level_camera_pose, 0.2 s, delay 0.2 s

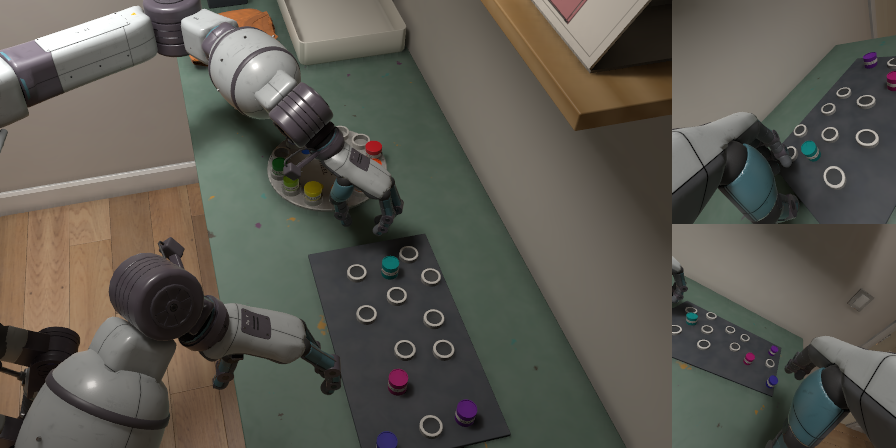R -80 861 495, 0 100 0, 100 0 6, 119, tips 21 -14 152, 30 130 154, 6 130 155. L 55 996 903, -1 100 1, -99 -1 14, 39, tips 21 -28 153, 34 -88 155, 9 -88 154. Base. Camera 1088, 0 74 67, 100 0 0
R480715374500600500600500506119t500500500i500500500m500500500 L514749476499600501401499514039t500500500i500500500m500500500 B500500500

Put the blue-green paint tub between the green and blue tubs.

L526752461501600500402501519040m500501500
